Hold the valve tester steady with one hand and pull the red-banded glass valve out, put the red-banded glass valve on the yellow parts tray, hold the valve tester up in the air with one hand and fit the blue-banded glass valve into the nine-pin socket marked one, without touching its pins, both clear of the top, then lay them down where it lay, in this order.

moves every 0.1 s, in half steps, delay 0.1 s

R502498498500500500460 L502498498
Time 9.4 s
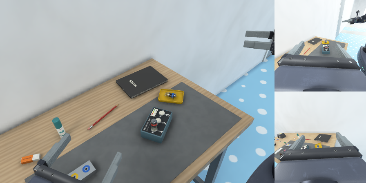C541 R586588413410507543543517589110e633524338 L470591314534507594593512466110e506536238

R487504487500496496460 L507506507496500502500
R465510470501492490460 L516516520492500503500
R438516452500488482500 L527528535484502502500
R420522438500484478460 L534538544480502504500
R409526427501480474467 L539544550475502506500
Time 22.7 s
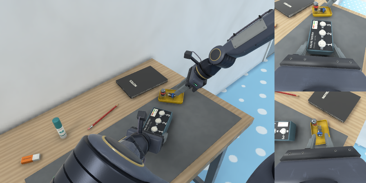C541 R530649416442579520533500595031e610543385 L505653369533559574591500459080e486557276

R484524502
hold
hold
hold
hold
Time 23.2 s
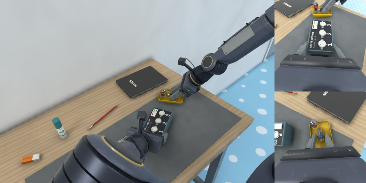C541 R527653416442579520533500595031e608546387 L505653369533559574591500459080e486557276

hold
R502498500
R502498502
hold
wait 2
R500498498500498498469
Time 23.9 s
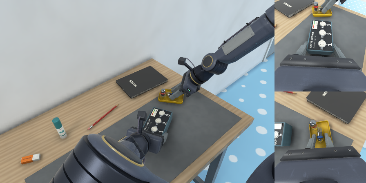C541 R527653417442579520533500595031e608546388 L505653369533559574591500459080e486557276

hold
R500498498500500500500
hold
hold
hold
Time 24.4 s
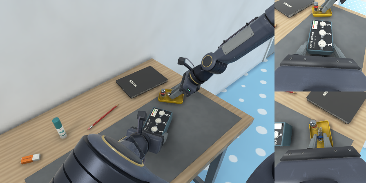C541 R527653417442579520532500595020e607546387 L505653369533559574591500459080e486557276

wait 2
R513476495 L502474502502502504500
R525448490 L501448506503504510500
R534418485496502504500e549454449 L499420508506508523500
R532402481489504505500e562454442 L495412506509514535500
R526392480483506508500e564458438 L495420508511518547500
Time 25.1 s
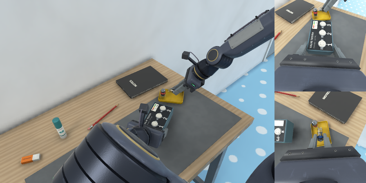C541 R532642415441579519533503594020e617537377 L505642370530561573589511455080e495546274

R516388479477506512500e554464439 L495438506513520556500
R512388481473508513500e548472444 L495456506512522559500
R510384481472508515500 L493460507512524561500
R508390477472510515500 L493464511512522559500
R501398468470510517500 L492462519514522560500
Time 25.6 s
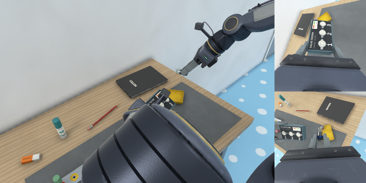C541 R536613410433574507538526589020e629530362 L503629372511565575561555443080e502539268

R477442445466510517500 L487462533514522560500
R453490427464510519500 L483462547514524562500
R438526415464512519500 L482464561514524562500
R436536415466512519500 L481464568514524562500
R433538425468510517500 L481464568512522559500
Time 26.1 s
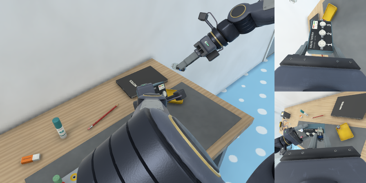C541 R527606394423563493540557572020e628530362 L499620383494557582510582444080e499542273

R431538443475508514500 L484466565513520556500
R435532469485506509500 L487470555512516545500
R444520492494502503500 L490478539509512533500
R466508503 L496484520504508520500
hold
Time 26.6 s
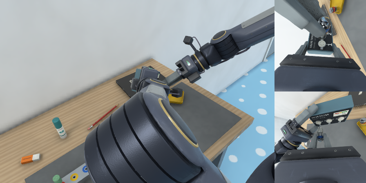C541 R510614385418555487538570560020e619535374 L496614398485546588468582452080e499545280

L502496498502500500500
hold
R500500498
hold
hold
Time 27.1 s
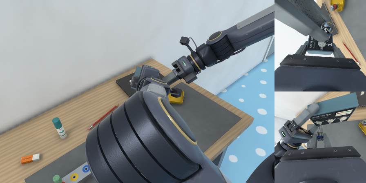C541 R510614385417555488538570560020e619535375 L495614398485545588467581453080e499545280

R498498500498500504500
R489496505491500507500
R483494510489500507500
R483494510
R485498509500500502500
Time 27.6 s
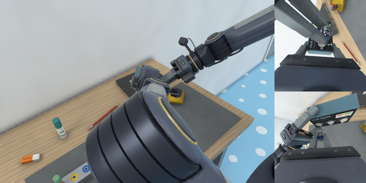C541 R507614387416551485535575556020e618537378 L495614398485545588467581453080e499545280

R487498507
R489498507502502500500
R496498504506502497500
R498496502509502495500
R498496502511502495500
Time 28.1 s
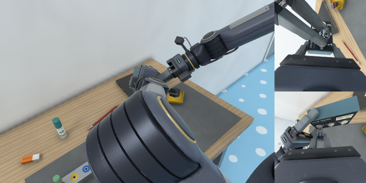C541 R506614388417553486536573559020e616537377 L494614398484545588467581452080e499545281

R496498504510502497500 L511496495
R496500504510502497500
R498500504511502495500
R498498504511502493500
R496498502511502495500
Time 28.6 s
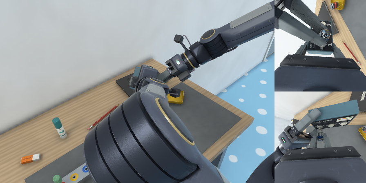C541 R506614388419557490539567563021e615535374 L495613398484544588467582453080e498546280

hold
hold
hold
R496498504502502500500
R491498507498502504500
R489498509495500506500
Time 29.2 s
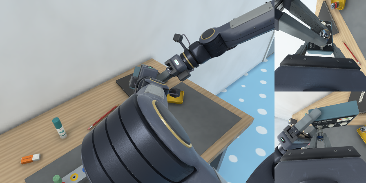C541 R505614388420559491540565564020e614535374 L494613398484544588467582453080e498546280

R487498513497500506500
R485496511500502504500
R485496511502504504500
R485496511
R485496511
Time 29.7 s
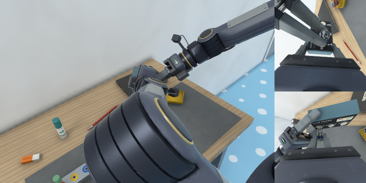C541 R504614389418556488537569562020e614536376 L493613399483544588467582453080e498546281

R487496511504504502500
R487496511
hold
R487496509
hold
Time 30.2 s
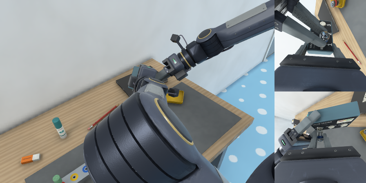C541 R503614389418556488537569562020e613537377 L493613399483544588467582453080e498546281

hold
R489496509504504502500
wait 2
R493498507
R500498504502504500500
R506498501
R508498497
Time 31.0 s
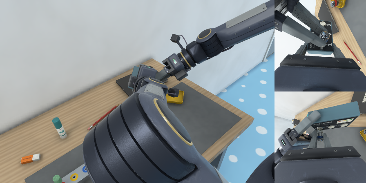C541 R504614389418556488538569562020e614536376 L494613399484544588467582453080e498546280

R511498495502502500500
R511498495500502498500
R509498493
R507498493
R507498495502500500500
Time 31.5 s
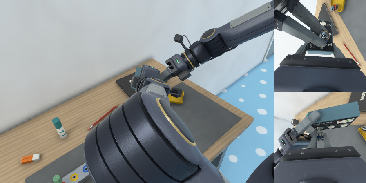C541 R506614388418556489539569561020e615535375 L496613398486545588467582453080e498545280

hold
hold
hold
R500498498500500500500
hold
hold
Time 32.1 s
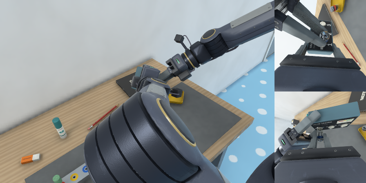C541 R506614388418556489539569561020e615536375 L496613398486545588467582453080e498545280

hold
R500498498
hold
hold
hold
hold
R502498498500500500516
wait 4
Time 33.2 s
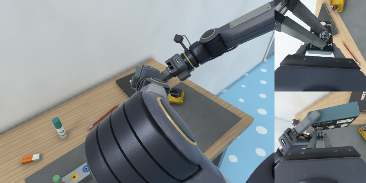C541 R506613388418556489539569561036e615536375 L495614398485545588467581453080e499545280

hold
R515492495502500500500
R537482496
R562468500 L503500492499498492500
R582458508 L506510484496492480500
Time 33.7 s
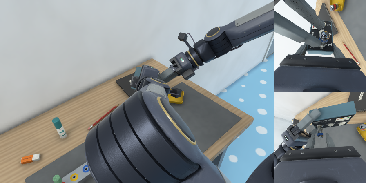C541 R512610388418556489539568562036e621533371 L496614398486546588468582452080e499545280

R591454519 L509520475494486463500
R592452525 L511530467493482451500
R584456528 L508534461490478443500
R568466523 L510534459490476439500
R547476515 L514534459488476437500
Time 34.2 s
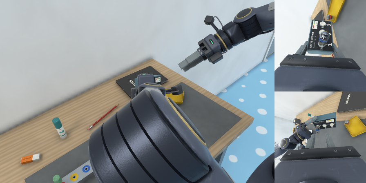C541 R533599394418556489539568562036e633528355 L498622390494558582513581443080e501542278

R521488506 L512536461488476439500
R506496501 L514534461488478439500
L514534459490478439500
L514532459490476439500
L514532461488476439500
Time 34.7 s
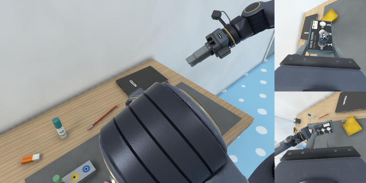C541 R536598395418556489539568562036e634527354 L501631380512564576563554444080e502541278

L514536461488478439500
L514542459488478437500
L512550461491478445500
L511564467492482455500
L509568475495488469500
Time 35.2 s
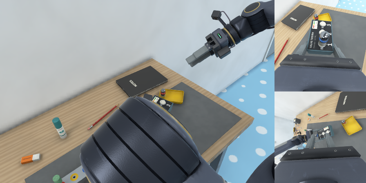C541 R536598395418556489539568562036e634527354 L504644371530561573589509456080e495548278

L506556482498494482500
L505532488499498490500
L503512494
hold
L500498498
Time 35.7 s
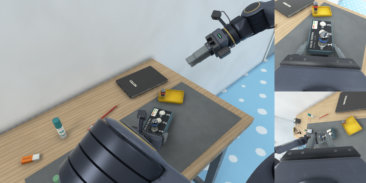C541 R536598395418556489539568562036e634527354 L505652369534560573591500458080e489554280

hold
L500500498500500500530
hold
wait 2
L502498498
hold
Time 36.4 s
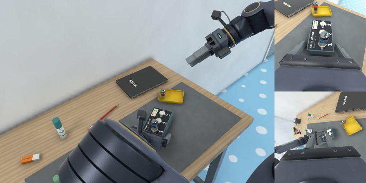C541 R536598395418556489539568562036e634527354 L505653369534560573591500458110e489554280

hold
hold
L497490492
L492474479
L487452465
L480428454
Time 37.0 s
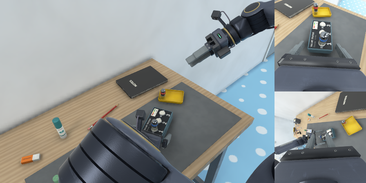C541 R536598395418556489539568562036e634527354 L503648365534560573591500458110e492550276

L479412452
L480402454
L484408460
L487420467
L492446477500500500500
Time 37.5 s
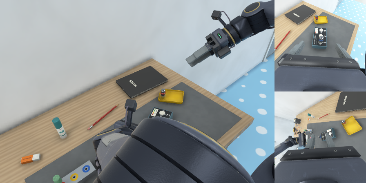C541 R536598395418556489539568562036e634527354 L499625354533560573591500458110e505535262

L497474490
hold
hold
hold
hold
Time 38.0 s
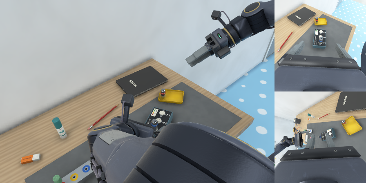C541 R536598395418556489539568562036e634527354 L498622353533560573591500459110e507534260

hold
hold
hold
hold
hold
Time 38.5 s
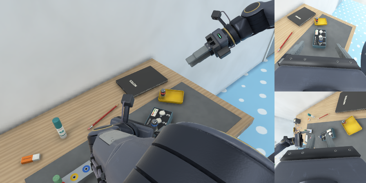C541 R536598395418556489539568562036e634527354 L498622353533560573591500459110e507534260

hold
hold
hold
hold
hold
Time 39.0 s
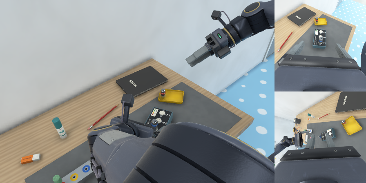C541 R536598395418556489539568562036e634527354 L498622353533560573591500459110e507534260

done
